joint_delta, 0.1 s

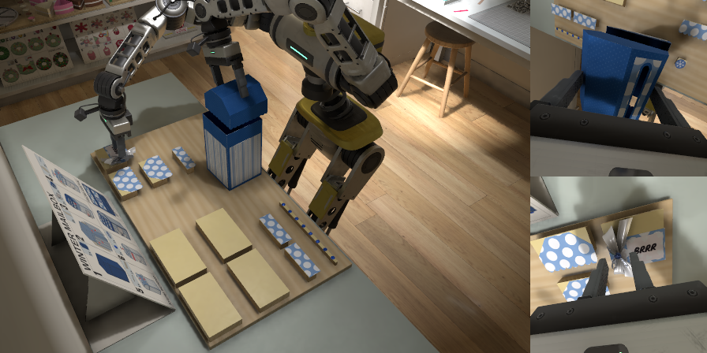R joints 101 21 -125 60 -66 67 32, 589 -192 78, 7 0 -100, -1 -100 0, 34. L joints 147 -8 -120 91 -33 90 73, 319 -4 285, -3 40 -91, 6 -91 -40, 103. Torso joints 379. Base. Camera 854 924 1018, -41 -59 -70, -83 56 2

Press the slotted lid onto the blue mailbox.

L488496492490492497494493 B500500500
